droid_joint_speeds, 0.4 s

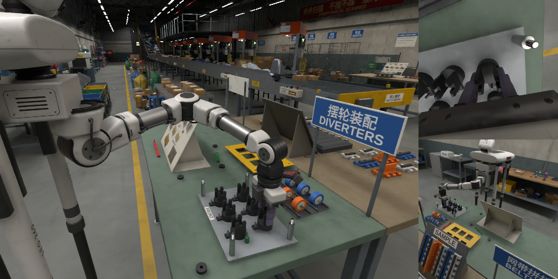R joints -32 98 100 102 85 79 -69, 723 -155 54, 1 1 -100, -1 -100 -1, 35. Torso joints 681. Base. Camera 383 -652 534, 29 89 -36, 95 -31 -1

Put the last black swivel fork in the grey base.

[0.00, -0.01, 0.02, 0.00, 0.02, -0.02, 0.00, 0.58, 0.000, 0.000, 0.000, 0.000]
